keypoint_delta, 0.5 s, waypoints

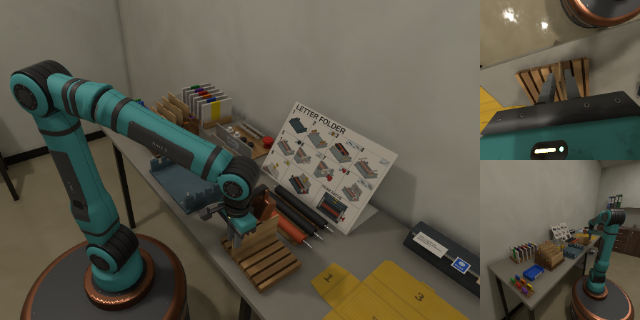R 28 707 583, 0 100 0, -58 0 81, 20. Camera 802, 4 59 80, 100 -6 0

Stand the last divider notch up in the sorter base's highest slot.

R500501500488500516511501484
